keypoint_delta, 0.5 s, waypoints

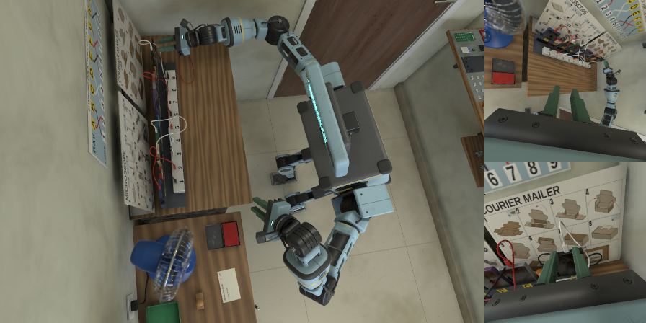R -206 1240 866, -96 27 -11, -12 0 99, 28. L 160 1007 157, -49 69 53, 7 -58 81, 22. Base. Camera 1436, 11 95 28, 99 -11 0

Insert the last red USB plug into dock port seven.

R597477512493493513504509513 L500500500 B500500500
